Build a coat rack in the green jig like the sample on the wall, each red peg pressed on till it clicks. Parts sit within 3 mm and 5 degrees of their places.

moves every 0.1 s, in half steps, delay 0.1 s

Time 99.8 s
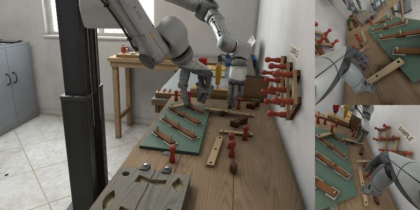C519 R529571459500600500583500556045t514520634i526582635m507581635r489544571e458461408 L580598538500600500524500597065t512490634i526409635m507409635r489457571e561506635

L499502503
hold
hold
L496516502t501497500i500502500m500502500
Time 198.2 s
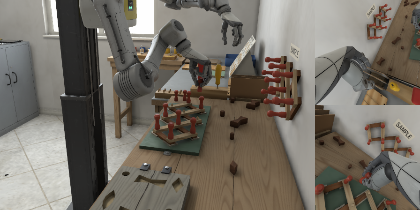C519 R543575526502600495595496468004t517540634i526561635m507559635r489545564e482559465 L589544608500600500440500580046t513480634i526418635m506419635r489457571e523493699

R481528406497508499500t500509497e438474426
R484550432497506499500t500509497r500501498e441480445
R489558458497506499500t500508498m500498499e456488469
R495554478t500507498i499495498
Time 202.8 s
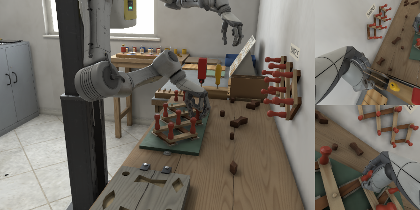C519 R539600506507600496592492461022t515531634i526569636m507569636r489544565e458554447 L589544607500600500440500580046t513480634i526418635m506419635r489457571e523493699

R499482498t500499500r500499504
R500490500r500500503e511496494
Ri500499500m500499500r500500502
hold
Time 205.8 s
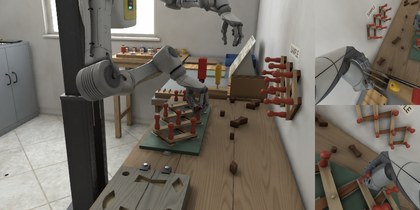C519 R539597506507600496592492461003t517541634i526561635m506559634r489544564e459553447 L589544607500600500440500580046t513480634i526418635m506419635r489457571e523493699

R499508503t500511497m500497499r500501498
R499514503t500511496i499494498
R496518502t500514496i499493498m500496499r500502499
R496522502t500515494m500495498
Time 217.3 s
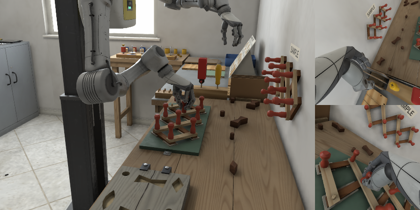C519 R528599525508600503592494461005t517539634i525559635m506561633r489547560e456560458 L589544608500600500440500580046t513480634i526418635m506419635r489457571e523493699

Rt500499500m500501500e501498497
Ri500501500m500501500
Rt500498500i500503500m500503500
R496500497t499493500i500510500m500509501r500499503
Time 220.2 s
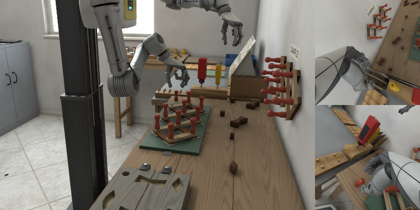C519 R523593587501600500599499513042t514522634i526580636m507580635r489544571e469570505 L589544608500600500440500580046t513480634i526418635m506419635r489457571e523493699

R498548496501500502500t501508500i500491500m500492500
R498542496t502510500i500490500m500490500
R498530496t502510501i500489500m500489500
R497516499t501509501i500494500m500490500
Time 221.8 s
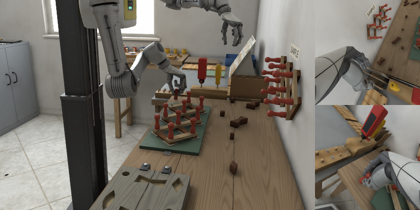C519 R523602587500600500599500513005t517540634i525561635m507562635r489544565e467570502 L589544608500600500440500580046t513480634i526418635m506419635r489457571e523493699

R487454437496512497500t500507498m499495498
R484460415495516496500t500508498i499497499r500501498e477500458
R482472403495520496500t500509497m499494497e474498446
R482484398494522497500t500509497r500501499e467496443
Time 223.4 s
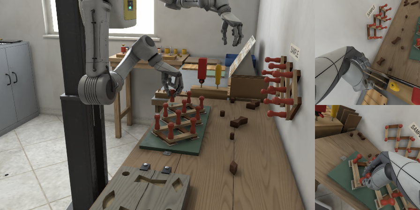C519 R516591545504600494599495487004t517540634i526560635m507561635r489546561e451568476 L589544608500600500440500580046t513480634i526418635m506419635r489457571e523493699

R497508495509500495500t499506498
R497510495t499506498
R496510497t499506498
R497510499t499506498
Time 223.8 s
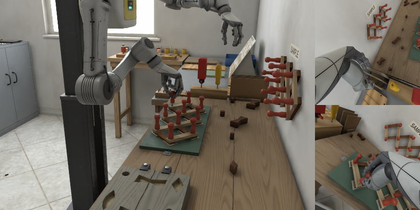C519 R516593544506600498599493487004t517540634i526560635m507561635r489546561e449567473 L589544608500600500440500580046t513480634i526418635m506419635r489457571e523493699

R497510499t499506499m500496499
R497510499t498506499
R497512499t498506498
Rt498507498i499498499r500500499
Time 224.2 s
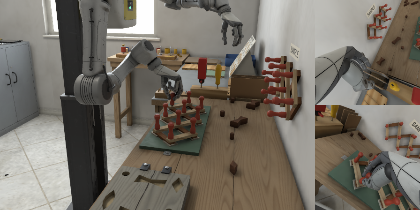C519 R516595544506600498599493487004t517540634i526560635m507561635r489546561e449567473 L589544608500600500440500580046t513480634i526418635m506419635r489457571e523493699

Rt498506498
Rt498506498m500495498
Rt498507498i499497499
Rt498509497
R496508497t498509497i499496499m500494498
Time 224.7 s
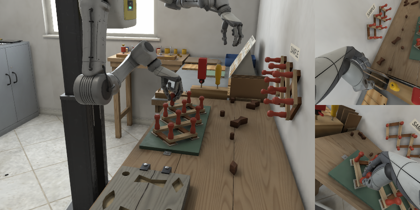C519 R516596544506600498599493487004t517540634i525560635m507561635r489546560e448567472 L589544608500600500440500580046t513480634i526418635m506419635r489457571e523493699

R495514498t498509497m500494497
R496518500t498509497e502498495
R497520499t498508497e503498494
R497520499t498509497e502498495
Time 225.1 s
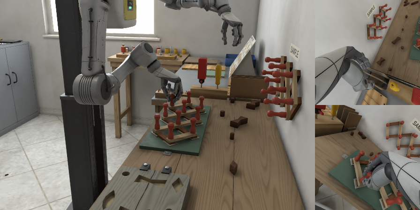C519 R516597544507600498599493487004t517541634i525560635m507562635r489546560e448566472 L589544608500600500440500580046t513480634i526418635m506419635r489457571e523493699

R497522499t498510497i499495498m499493497e498500496
R496526500t501517495i499494498m499491497e498500496
R496528497501500502500t502519493i499494497
R498526496t502519493i499493497m500490496
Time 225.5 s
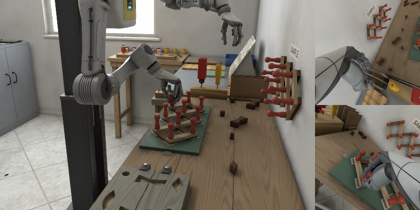C519 R516599545507600498599492487005t517540634i525559635m506562635r489546560e449566472 L589544608500600500440500580046t513480634i526418635m506419635r489457571e523493699

Rt502519493
Rt502519493
Rt502519493
R498522496t501514495i499495498m500492496
R498512496t500505499i500498500m500497499
R498504496t500499500i500501500m500500501
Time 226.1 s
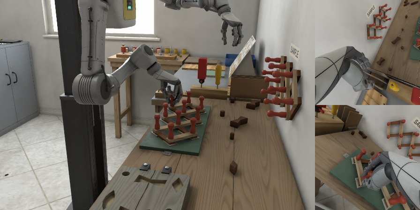C519 R516600545507600498599493487005t517540634i526559634m506563635r489546560e448566471 L589544608500600500440500580046t513480634i526418635m506419635r489457571e523493699

R498502496m500501500
Rt500499500i500501500
Ri500501500m500502500
Rt500498500i500503500m500503500
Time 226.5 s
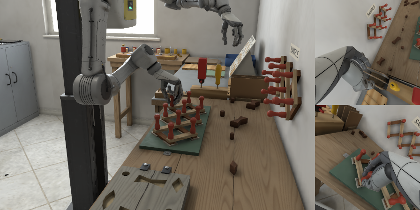C519 R516599545506600498599493487008t516538634i526561634m506564635r489546560e448566472 L590545608500600500440500580046t513480634i526418635m506419635r489457571e523493699

Rt499493500i500509500m500508500r500499503
Rt498488500i500514500m500511500r500498506
R499488498t498487500i499517500m500511500r500497507
R497474499500502500500t498488500i499513501m500510500r500498507
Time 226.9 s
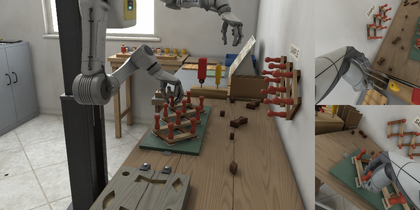C519 R516600544506600498599493487023t515531634i526570635m506572635r489545563e448566471 L589544608500600500440500580046t513480634i526418635m506419635r489457571e523493699

R497458499500510500500t498490500i500510501m500510500r500499505
R497444499500520500500t498490500i500508501m500510500
R496434497501534502500i500506500e482520585
R494430497502546504500r500500501e471522615
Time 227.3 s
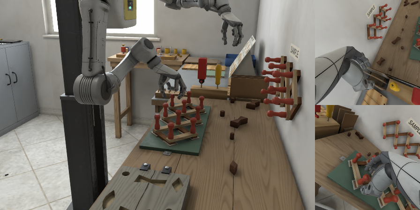C519 R516592544506600498598494479052t513517634i526585636m506585635r489543570e447568477 L589544608500600500440500580046t513480634i526418635m506419635r489457571e523493699

R488438490504554507500e458514634
R481446485506554508500e446504637
R472462477503552505500e434490623
R466476470499548503500e432482602
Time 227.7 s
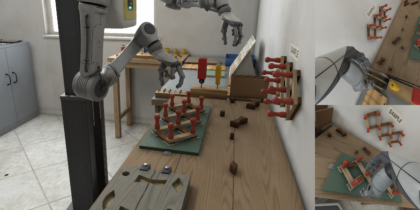C519 R514580543502600500587498450059t512513634i525588635m506588635r489543571e438571502 L589544608500600500440500580046t513480634i526418635m506419635r489457571e523493699

R468488474497536499500e450484563
R475496479497524499500
R486500487500514500500
hold
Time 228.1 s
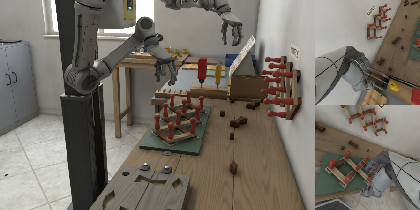C519 R508575538501600500567500425059t512513634i525588635m506588635r489543571e427568516 L589544608500600500440500580046t513480634i526418635m506419635r489457571e523493699

hold
hold
R497498499
hold
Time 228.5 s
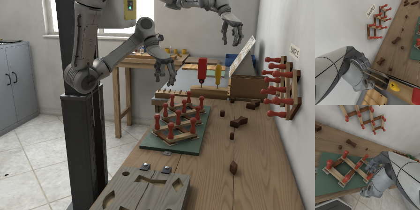C519 R507575537500600501565500424059t512513634i525588635m506588635r489543571e426568517 L589544608500600500440500580046t513480634i526418635m506419635r489457571e523493699

hold
hold
hold
hold
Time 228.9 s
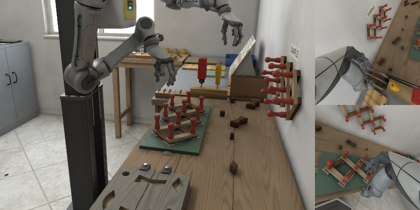C519 R507575537500600501565500424059t512513634i525588635m506588635r489543571e426568517 L589544608500600500440500580046t513480634i526418635m506419635r489457571e523493699

hold
hold
hold
hold
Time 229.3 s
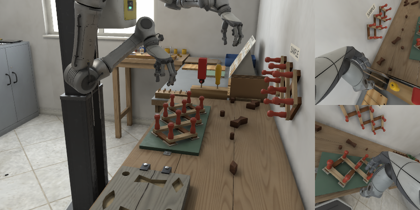C519 R507575537500600501565500424059t512513634i525588635m506588635r489543571e426568517 L589544608500600500440500580046t513480634i526418635m506419635r489457571e523493699

done
